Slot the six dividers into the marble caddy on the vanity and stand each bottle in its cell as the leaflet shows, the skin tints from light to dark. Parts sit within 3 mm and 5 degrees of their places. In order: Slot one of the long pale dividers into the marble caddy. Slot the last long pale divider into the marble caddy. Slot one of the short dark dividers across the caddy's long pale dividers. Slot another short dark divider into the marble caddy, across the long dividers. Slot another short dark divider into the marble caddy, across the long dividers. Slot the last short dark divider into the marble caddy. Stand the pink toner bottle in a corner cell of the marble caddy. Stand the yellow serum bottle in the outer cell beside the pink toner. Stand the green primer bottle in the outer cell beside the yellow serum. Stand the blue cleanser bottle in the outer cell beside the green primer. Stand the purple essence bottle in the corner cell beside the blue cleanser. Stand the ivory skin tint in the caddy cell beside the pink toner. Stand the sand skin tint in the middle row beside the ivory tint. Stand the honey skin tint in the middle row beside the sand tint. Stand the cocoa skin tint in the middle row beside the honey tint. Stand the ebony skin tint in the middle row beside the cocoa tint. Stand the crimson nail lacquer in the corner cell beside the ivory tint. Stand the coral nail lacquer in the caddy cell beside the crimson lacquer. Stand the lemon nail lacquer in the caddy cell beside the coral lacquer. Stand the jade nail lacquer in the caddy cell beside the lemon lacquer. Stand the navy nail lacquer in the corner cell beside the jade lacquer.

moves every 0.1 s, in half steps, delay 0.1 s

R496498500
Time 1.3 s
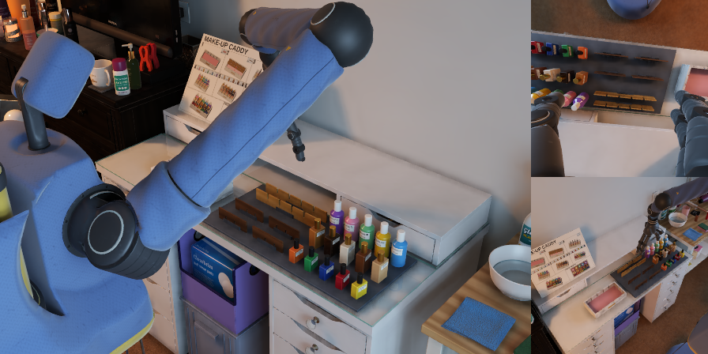C532 R498717639500600499424500565152t500408677i515590678m485590678e526604535

R496496500
R498488500e502496500
R498480500e502486502
R496474500e504478502
R496466500e504472502
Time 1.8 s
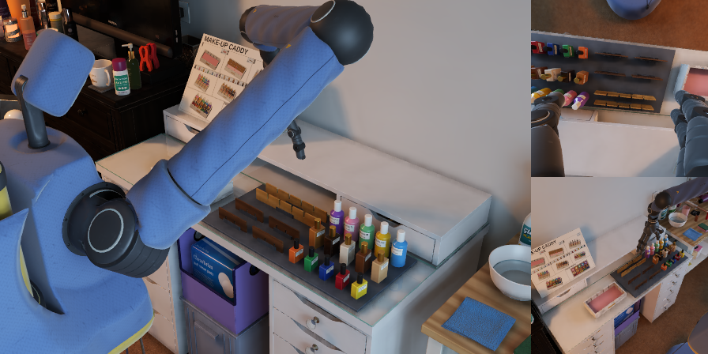C532 R498715639500600500424500565152t500408677i515590678m485590678e526602535

R496458500e504466502
R496452500e502460500
R496448500e500458500
R498450500e500460500
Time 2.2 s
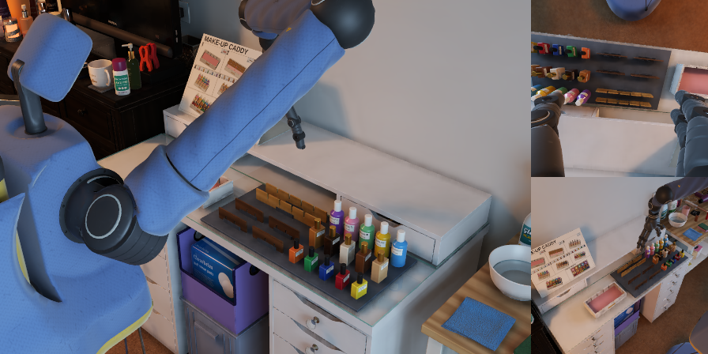C532 R498707639500600500424500565152t500408677i515590678m485590678e526594535

R498452500e502462500
R496456500e504464502
R496456500e504462502
R496456500e502462502
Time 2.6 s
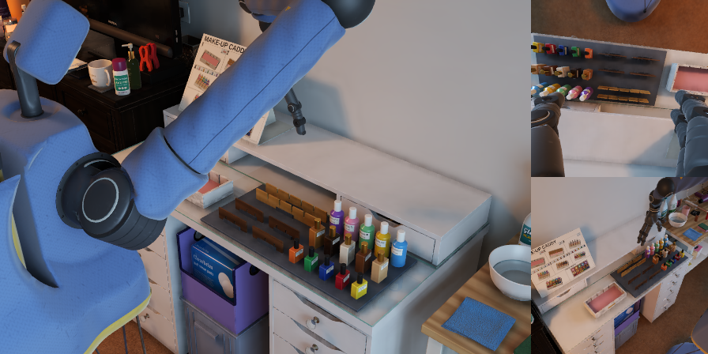C532 R498696639500600500424500565152t500408677i515590678m485590678e525584534

R496458500e502464502
R496462500e504466502
R498458500e504464502
R498454500e502462500
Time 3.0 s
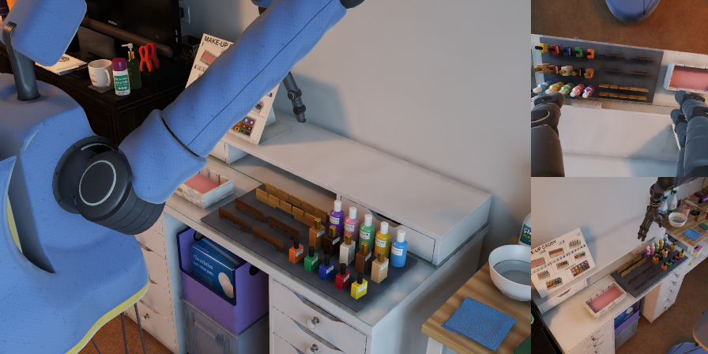C532 R497688639500600500424500565152t500408677i515590678m485590678e525575535

R496456500e502464500
R496458500e504466502
R496460500e504464502
R496456500e502462500
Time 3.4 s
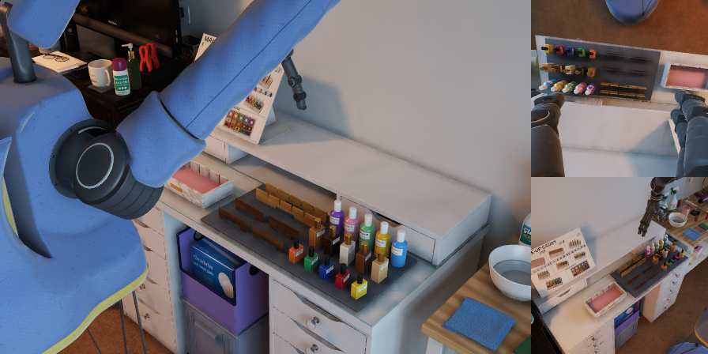C532 R498678639500600500424500565152t500408677i515590678m485590678e525567534

R496458500e502464500
R496460500e504466502
R496458500e504464502
R496458500e504464502
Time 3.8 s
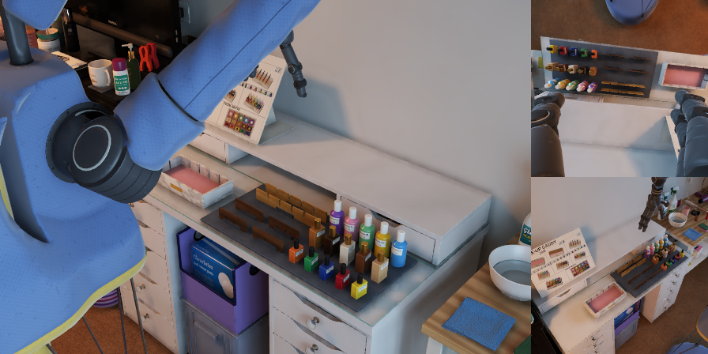C532 R498670639500600500424500565152t500408677i515590678m485590678e525558534

R496458500e504464502
R498454500e504462500
R498454500e504462500
R496458500e502464502
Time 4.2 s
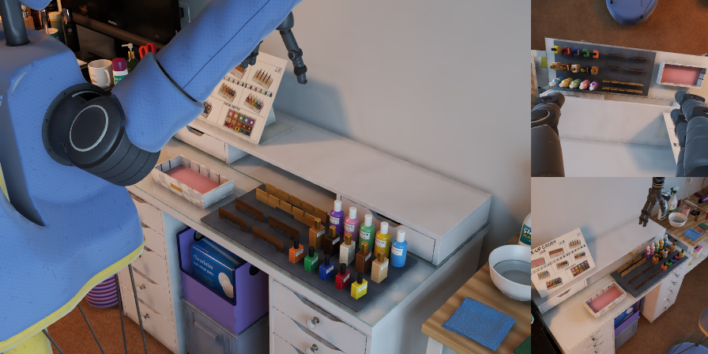C532 R498660639500600500424500565152t500408677i515590678m485590678e525548534

R496460500e502466502
R496460500e504466502
R496458500e504464500
R496458500e504464500
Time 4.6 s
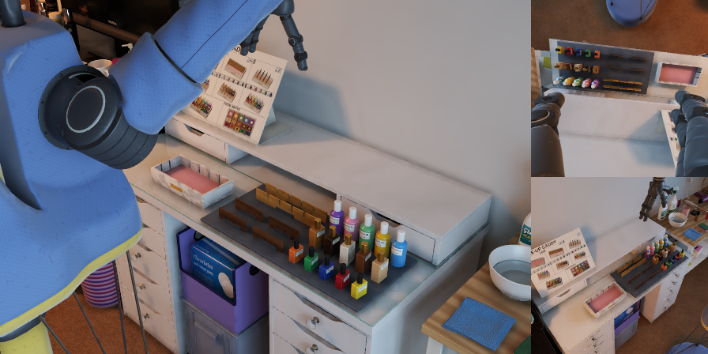C532 R498652639500600500424500565152t500408677i515590678m485590678e525540534

R496458500e504464502
R496464500e506466505
R496472500e506472505
R496480500e504482502
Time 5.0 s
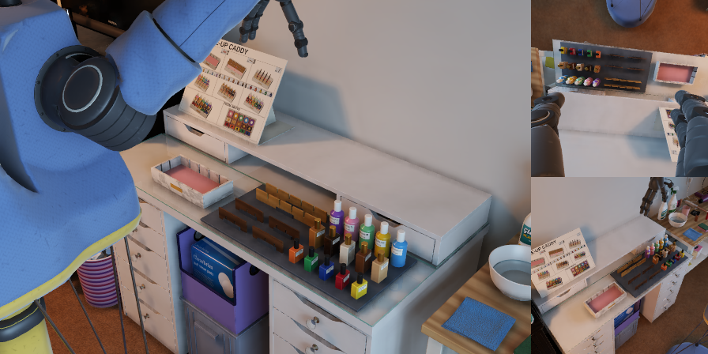C532 R498643639500600500424500565152t500408677i515590678m485590678e526531535

hold
R496494500
hold
hold
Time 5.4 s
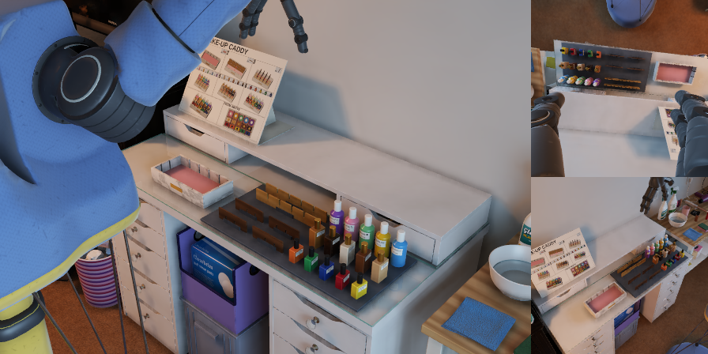C532 R498641639500600499424500565152t500408677i515590678m485590678e526528535

hold
B500501501
B499509507
B496524517
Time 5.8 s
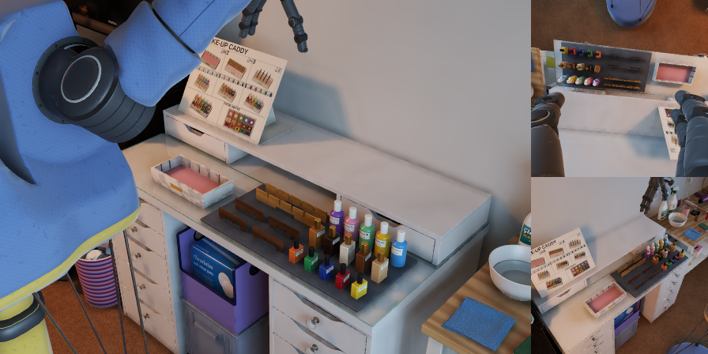C532 R497641639500600500424500565152t500408677i515590678m485590678e526528535

B494537526
B493544532
B493545533
B494538527
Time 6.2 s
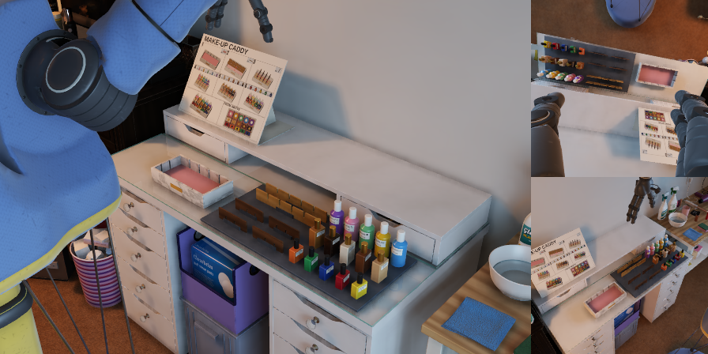C532 R471641660500600499419501558152t500408677i515590678m485590678e511528556

B496525518
hold
hold
hold
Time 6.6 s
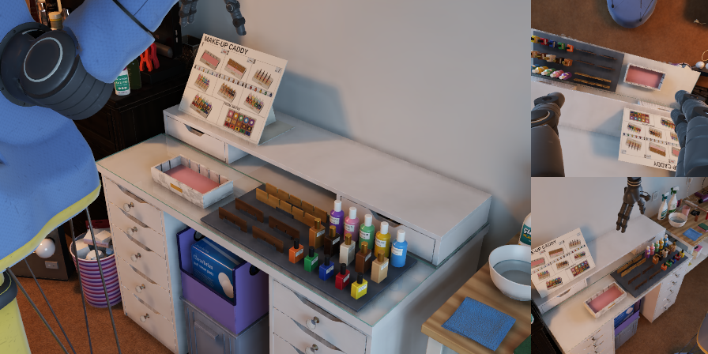C532 R458641668501600499416501555152t500408677i515590678m485590678e501528567

hold
hold
hold
hold
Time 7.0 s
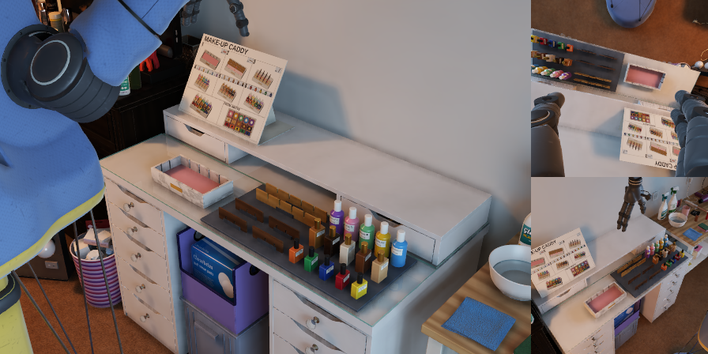C532 R459641668500600499416500555152t500408677i515590678m485590678e500528568

hold
hold
hold
R502516500500498500500t500507500i500494500m500494500
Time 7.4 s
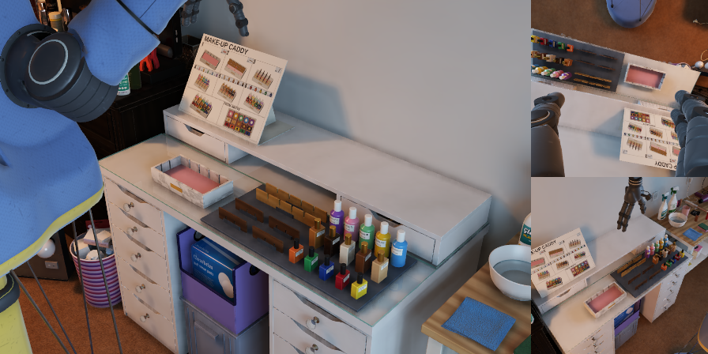C532 R459641667500600500416500555152t500408677i515590678m485590678e500528568

R508538499500492500500t500512500i500488500m500488500
R518562498500484500500t500511500i500489500m500489500
R529580495500476500500t500509499i500490499m500490499e529540509
R535590493502472500500t500507500i500489500m500489500e531544507
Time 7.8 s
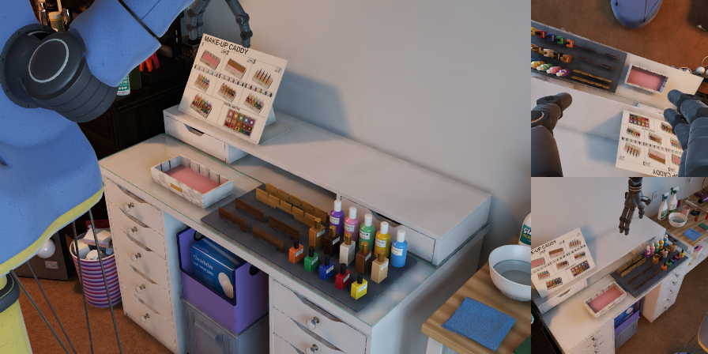C532 R463652667500600499412500547136t500420677i515578679m485578679e504533569

R535594493502470500500t500506500i500489500m500489500e533548509
R535596493502468500500t500506500i500488500m500488500e533550511
R535594493502468500500t500507500i500489500m500489500e545570511
R533594493502470500500t500507500i500489500m500489500e551586509
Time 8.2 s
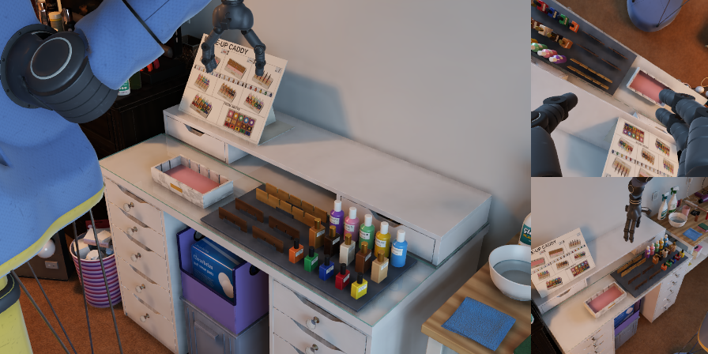C532 R471673666499600499403499525114t500428677i515565678m485565678e510542572

R537598494502470500500t500508500i500488500m500488500e545584509
R537596496502468500500t500508500i500488500m500488500e548592505
R535594495502470500500t500509500i500488500m500488500e542588506
R535596493502470500500t500509500i500488500m500488500e538590504
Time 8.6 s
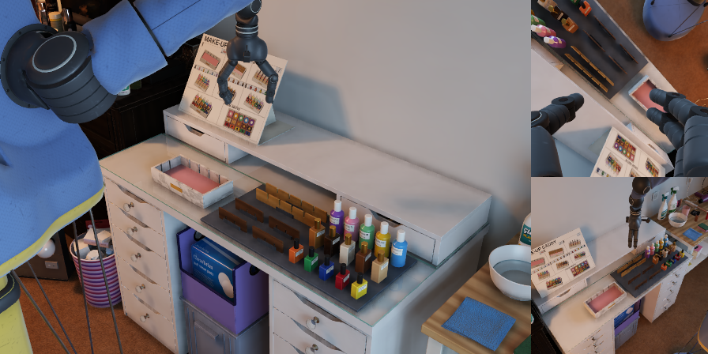C532 R480696664498600499400498501090t500438677i515551678m485551678e520560574

R535594495502468500500t500509500i500488500m500488500e534588501
R535594495500468500500t500509500i500488500m500488500e526578505
R535592495500470500500t500510500i500488500m500488500e517566510
R535592495502470500500t500511500i500488500m500488500e520574504
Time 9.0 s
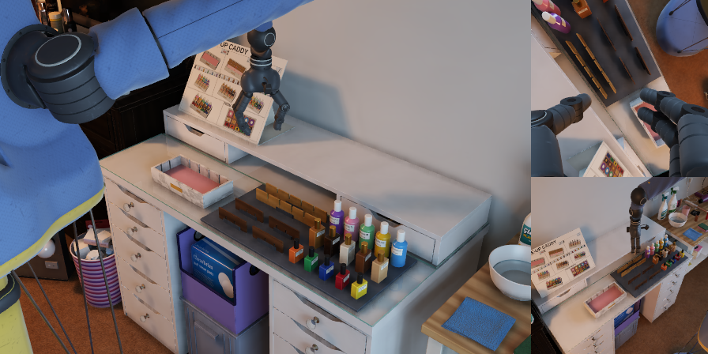C532 R488717663497600498403496477065t500449677i515537678m485537678e527578575

R535594493502470500500t500512500i500487500m500487500e522584498
R535596491502470500500t500512500i500487500m500487500
R535594493502470500500t500513500i500494500m500494500e514580501
R535594495502468500500t500513500i500494500m500494500e512584501
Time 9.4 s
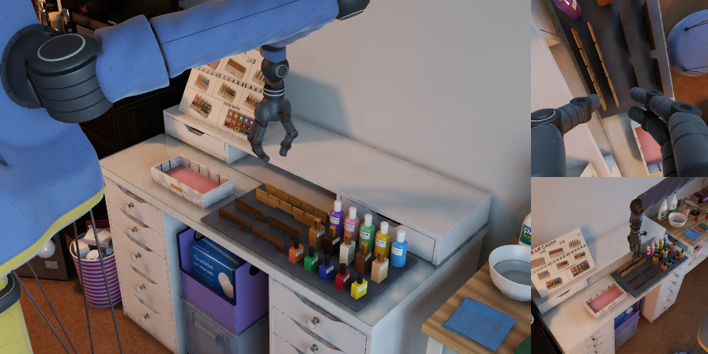C532 R496739662496600497411495454036t500463677i515522678m485522678e530594576

R535596495502468498500t500513500e505572507
R533590495500470498500t500506500i500498500m500498500e503576506
R531582495500472500500t500506498i500494498m500494498e506576501
R525566494502478500500t500504500i500499500m500499500
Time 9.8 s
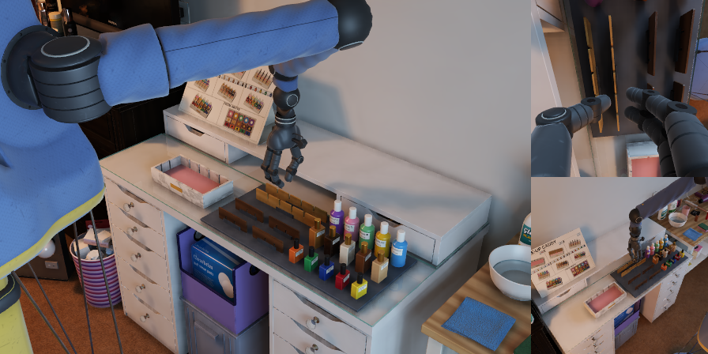C532 R504761661496600496425494434020t500476677i515518678m485518678e532610577

R517544496502486498500t500505499i500496499m500496499
R504520498t500510497i500493498m500493498
R500504500t500501500i500501500m500500499
Rt500499501m500504501
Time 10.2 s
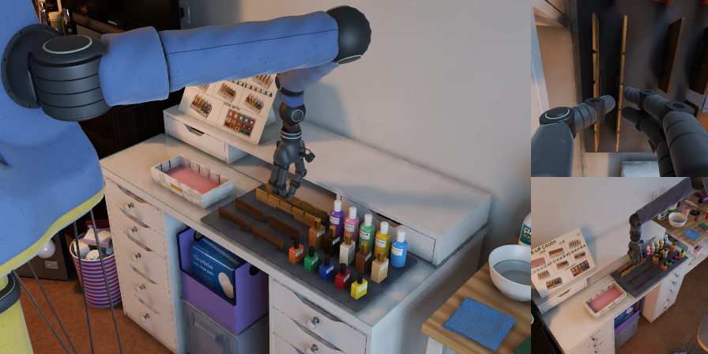C532 R508769660496600496431495428006t500484675i515512677m485512677e532618578

R498496500500500500500
Ri500503501m500503501
hold
hold
hold
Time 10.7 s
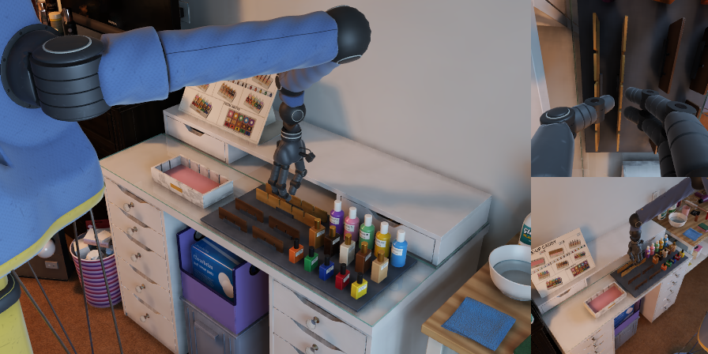C532 R508769660496600496431495428013t500481676i515517678m485517678e532618578

R496496500
R494494499
R494494499
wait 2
R494514499500498500500
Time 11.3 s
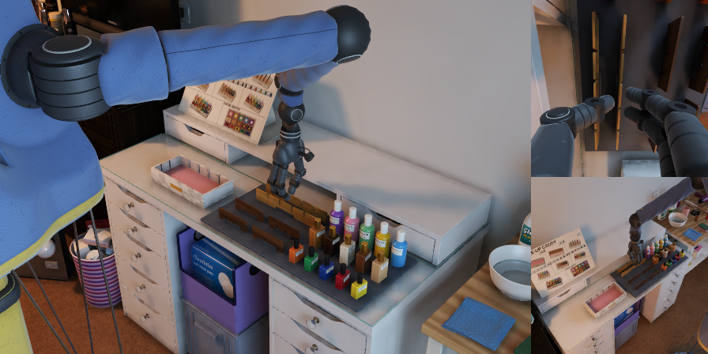C532 R507769660496600496431495428013t500481676i515517678m485517678e532618578

R488532499
R490540499
R494536499
R498524500
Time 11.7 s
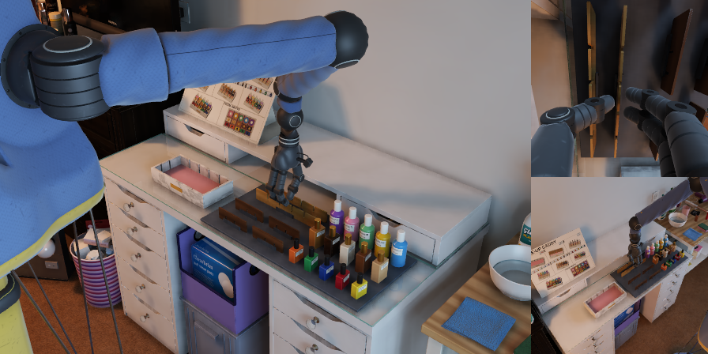C532 R506775660496600496432494427013t500481676i515517678m485517678e531622580

R498514498
R498504498
hold
hold
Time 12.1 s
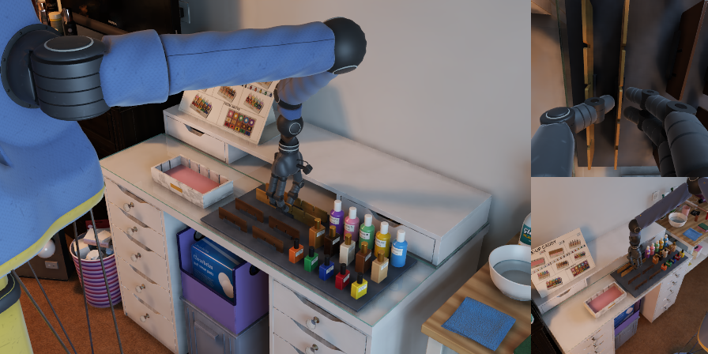C532 R506780660496600496431494427013t500481676i515517678m485517678e530625580

Rt500505500i500495500m500495500
hold
Rt500505500i500495500
Rt500505500i500495500m500495500
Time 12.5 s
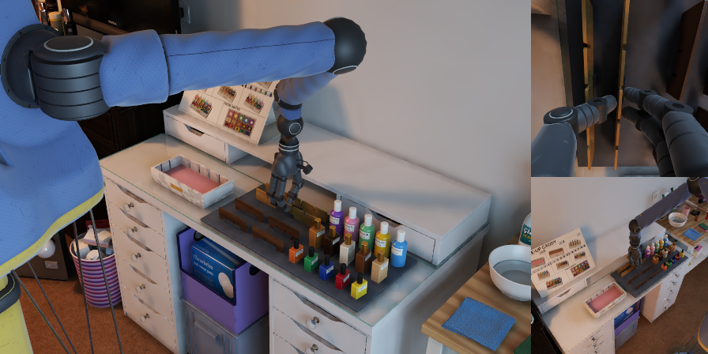C532 R506780660496600496431495427006t500485677i515513678m485513678e530625580

Rt500505500i500495500m500495500
Rt500501500i500495500m500495500
Rt500505498i500496498m500497498
Rt500514493i500490495m500491495
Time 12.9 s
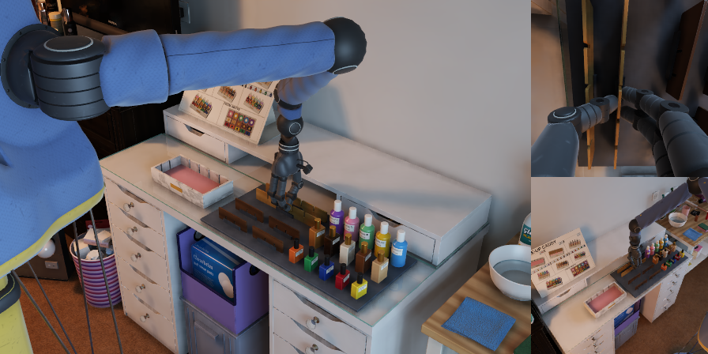C532 R506779660496600496431495427001t500487677i515510679m485510679e530625580

Rt500523488i500484492m500485492
Rt500523487i500483491m500483492
R496486500t500523488i500482491m500483492
R496466500
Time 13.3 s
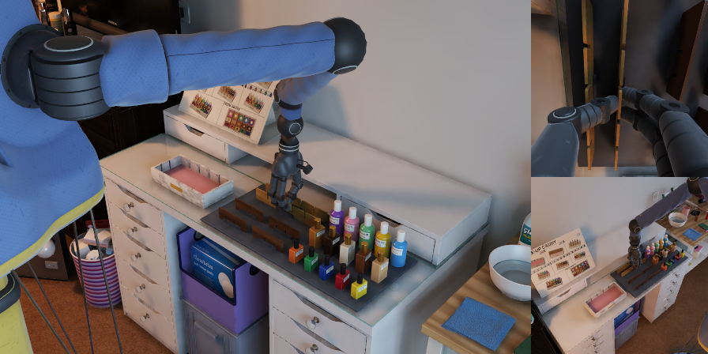C532 R506779660496600496431494427000t500489676i515510678m485510677e530625580

R492450503
R481442508
R460442520e492472519
R438444534
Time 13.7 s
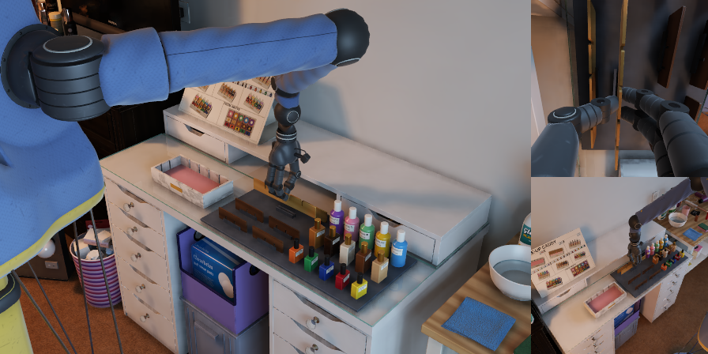C532 R504769662496600497431495427000t500489676i515509678m485510677e531620579

R419458544
R411476549e464498563
R406492553e459508570
R404500553e455516572
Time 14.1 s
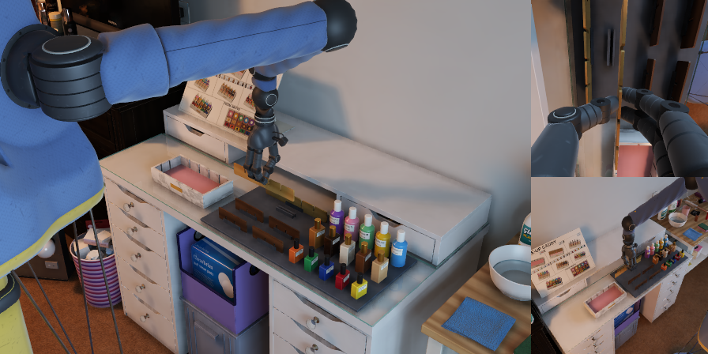C532 R486762672497600496431495427000t500489676i515509678m485510677e526616589

R404504553e450518573
R406504551
R403502551
R404502551
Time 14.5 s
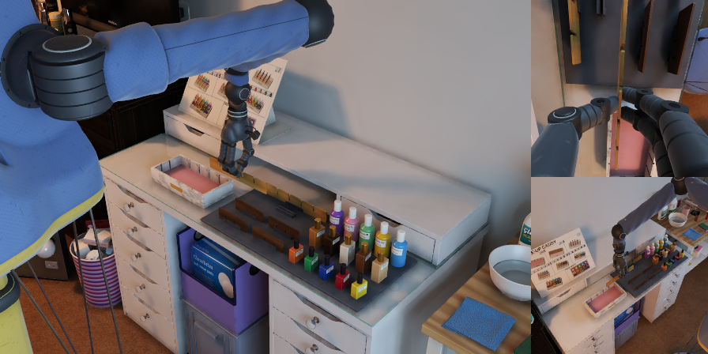C532 R466763684496600496431494427000t500489676i515509678m485510677e515619605

R406504553
R404504553e433518566
R406506551e432518562
R411508549e432524558
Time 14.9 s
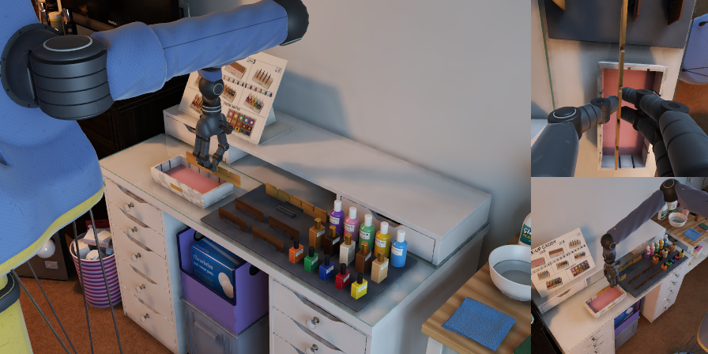C532 R445765697496600496432494427000t500489676i515509678m485510677e502623620

R424510541e439522548
R443510530
R466508517
R485506505
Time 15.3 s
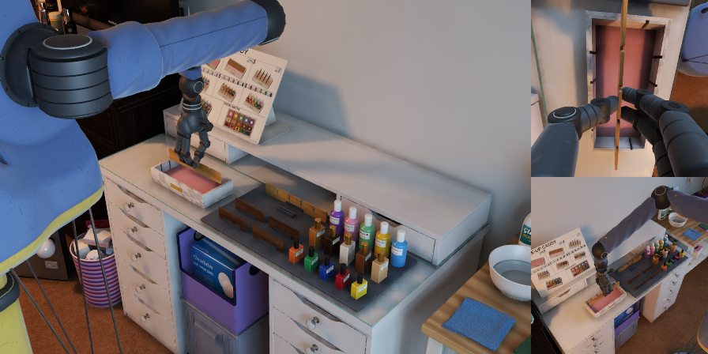C532 R431767705496600496431494427000t500489676i515509678m485510677e489627630

R496500502
R498500500
hold
hold
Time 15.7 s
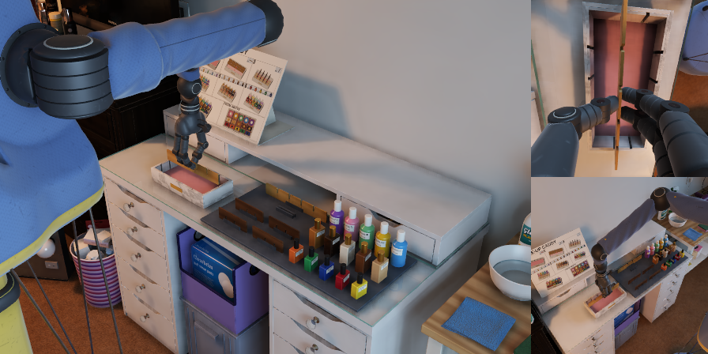C532 R430768706496600496432495427000t500489676i515509678m485510677e487628631

hold
R500498498500502500500
hold
R498500498500502500500
R498502500
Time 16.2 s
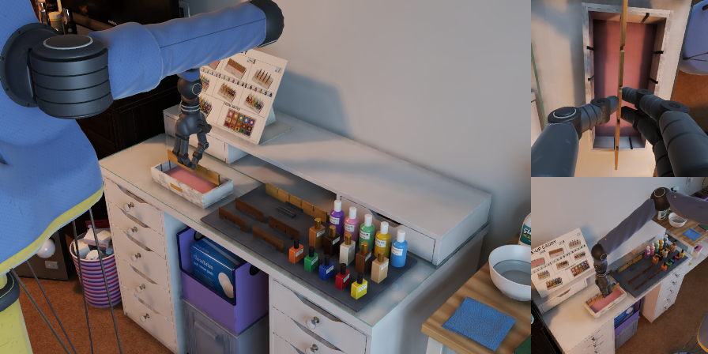C532 R430768706496600496431494428000t500489676i515509678m485510677e488628631

R498504500
R496504498
R496504498
R498504500
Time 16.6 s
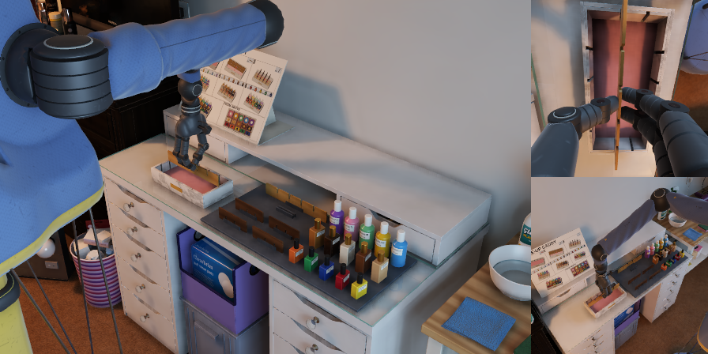C532 R430770705496600496430494428000t500489676i515509678m485510677e488629631

R498504500
R498504500
hold
hold
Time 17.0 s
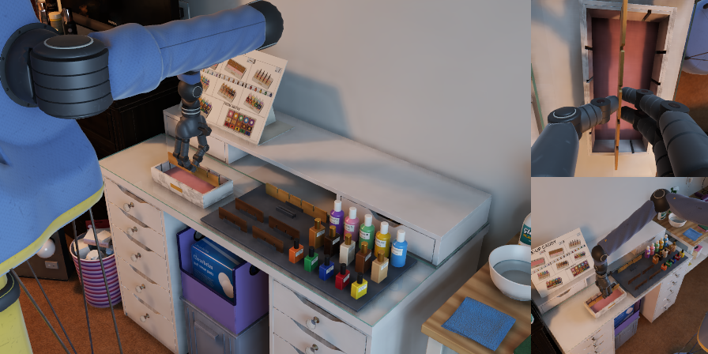C532 R430771706496600496430494428000t500489676i515509678m485510677e487630631

hold
R496508498
R496520498
R498524500
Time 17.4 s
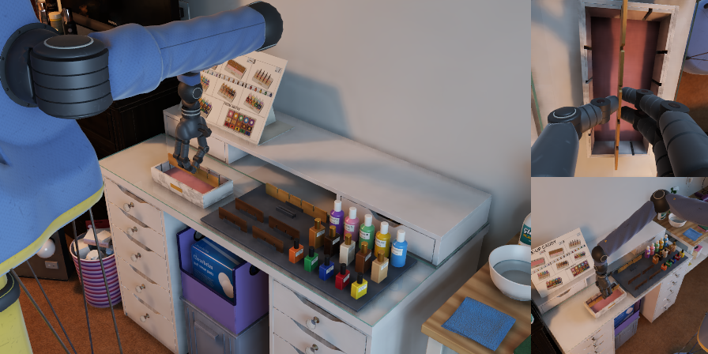C532 R430773705496600496430494428000t500489676i515509678m485510677e487631631

R498520500
R498514500
R496510500
hold
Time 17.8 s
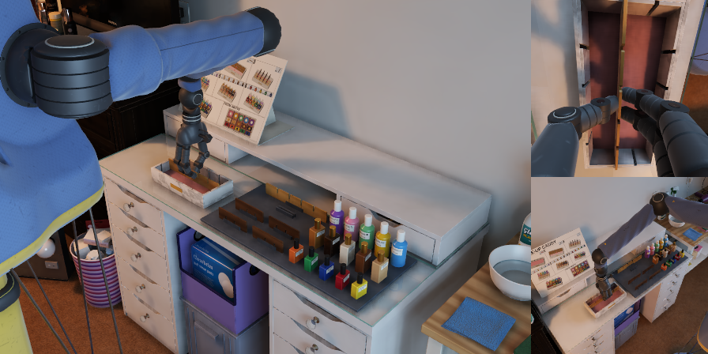C532 R430777706496600496430494428000t500489676i515509678m485510677e486634632

hold
R498498498
hold
Rt500517492i500487494m500487494
Rt500506497i500495498m500495498
Rt500499500i500501500m500501500
Rt500498500i500502500m500502500
Rt500497500i500503500m500503500
Rt500496500i500504500m500504500
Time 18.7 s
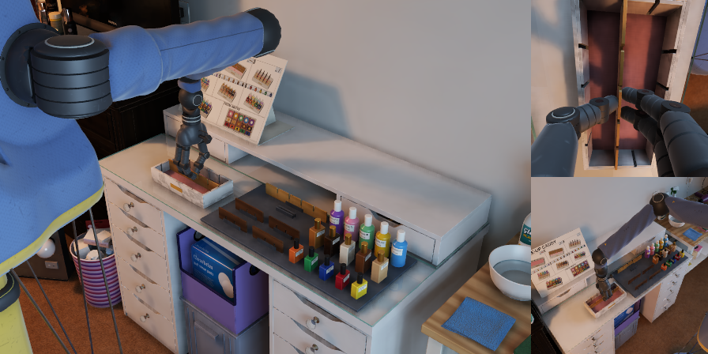C532 R430778706496600496430494428002t500487676i515511678m485512678e486635632

Rt500495500i500505500m500505500
hold
Ri500503500
hold
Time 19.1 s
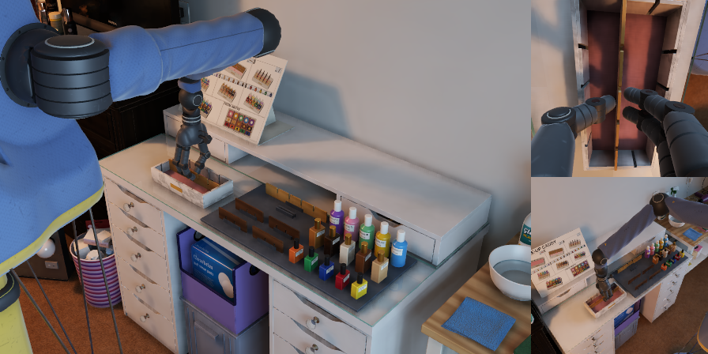C532 R430778705496600496430494428011t500482676i515516678m485516678e486635632

R498494500
R498482500
R498468498
R502466496
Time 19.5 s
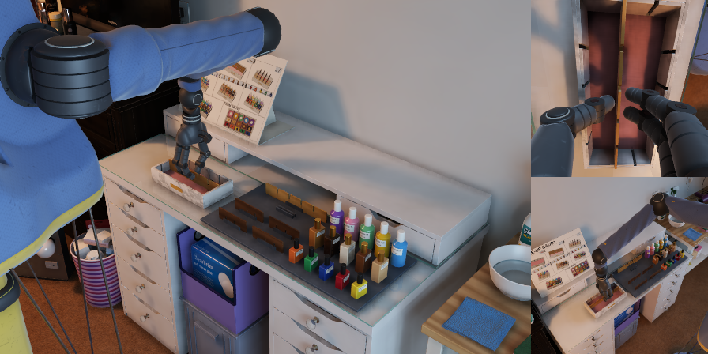C532 R430776706496600496430494428013t500481676i515517678m485517678e486634631

R513474495
R531482487500500498500
R551484475502500496500e534480477
R570486467504500496500
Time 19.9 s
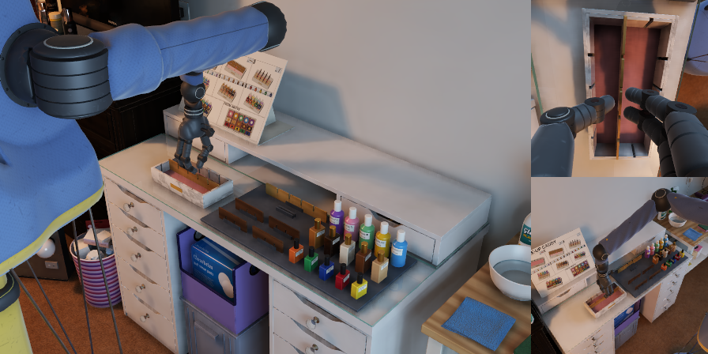C532 R434771704497600497430495428013t500481676i515517678m485517678e490630629

R582484462507500495500
R589486459505500494500
R589488459505498494500e555484449
R591490459505498494500e554480447
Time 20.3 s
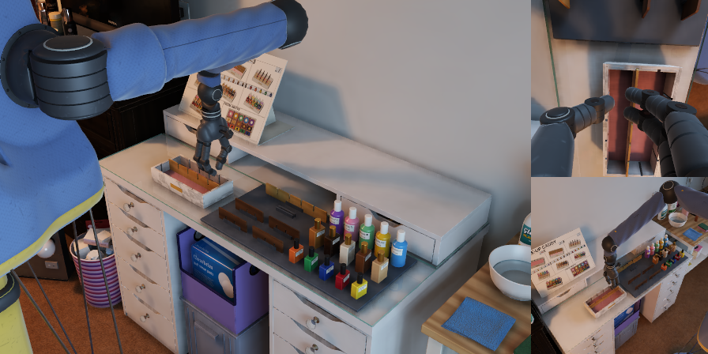C532 R452768696500600501430501428013t500481676i515517678m485517678e503625618

R589490459507500495500e554484443
R589492457507500495500e555488437
R591492459507500495500e550490439
R591494459505500494500e546488440
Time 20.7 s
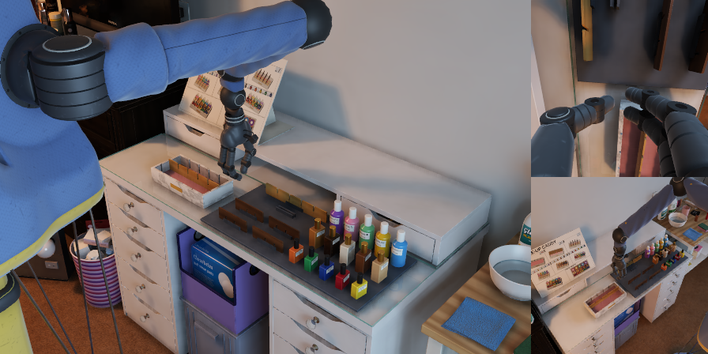C532 R472767686504600505431507428013t500481676i515517678m485517678e516620604

R589496457505500492500
R589498459507500493500
R590498461507500495500
R586502460505500494500
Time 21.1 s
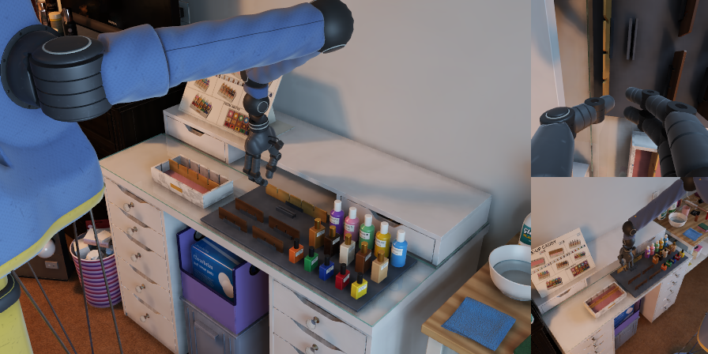C532 R493766677509599510432513428013t500481676i515517678m485517678e526617589

R578504464505500494500
R561508472505500494500e530534439
R540508480e520534456
R519506488
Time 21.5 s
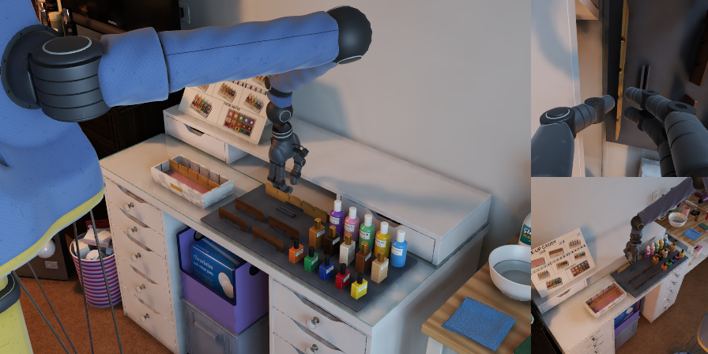C532 R510768669512598513432518429013t500481676i515517678m485517678e533620575

hold
hold
R498496500
hold
